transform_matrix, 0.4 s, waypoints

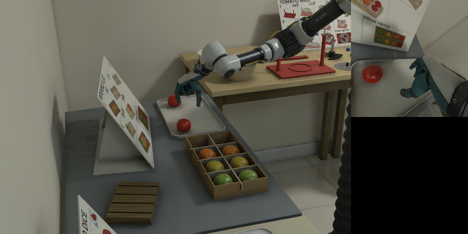R 401 -632 81, 0 1 -100, 33 -94 -1, 45, tips 15 5 124, 15 88 125, 6 43 75, -10 40 66, -21 39 60. Base. Camera 1482 531 749, -60 -69 -42, -74 67 -5
matrix: 0.945 0.328 -0.001 0.401 0.328 -0.945 0.005 -0.632 0.000 -0.006 -1.000 0.081; gripper: 0.045; thumb: 0.015 0.005 0.124; index: 0.015 0.088 0.125; middle: 0.006 0.043 0.075; ring: -0.010 0.040 0.066; little: -0.021 0.039 0.060
base: 0.000 0.000 0.000

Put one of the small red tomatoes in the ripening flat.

matrix: 0.936 0.352 -0.001 0.347 0.352 -0.936 0.001 -0.778 0.000 -0.002 -1.000 0.079; middle: 0.006 0.043 0.074
